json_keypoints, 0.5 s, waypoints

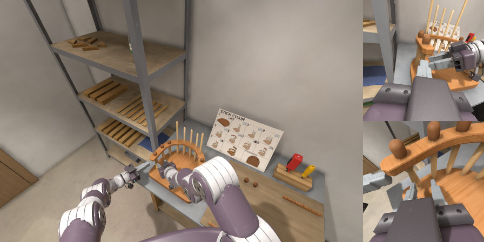R 587 -20 886, 81 25 -53, 30 -95 0, 38. L 584 66 919, 45 -89 -5, -89 -45 -1, 0. Base. Camera 25 -17 1774, 71 -16 -69, -22 -98 0
{"right": {"points": [490.1, -50.5, 949.7, 578.3, 7.4, 885.5, 595.6, -47.9, 885.6]}, "left": {"points": [529.7, 173.2, 924.9, 575.2, 61.8, 919.0, 593.0, 70.9, 919.1]}, "base": [0.0, 0.0, 0.000]}

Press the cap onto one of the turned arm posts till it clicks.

{"right": {"points": [468.5, -38.5, 929.4, 565.4, 26.5, 889.1, 584.8, -28.1, 889.1]}, "left": {"points": [529.5, 173.0, 924.6, 575.1, 61.7, 918.7, 592.9, 70.8, 918.8]}}
